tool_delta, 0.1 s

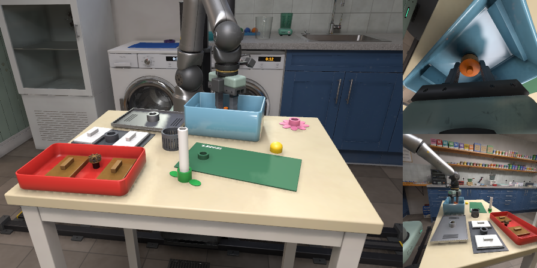R 70 311 830, 0 100 0, 63 0 -78, 46. Camera 360, 0 41 91, 100 1 0

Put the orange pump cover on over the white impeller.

R500500501500500551490
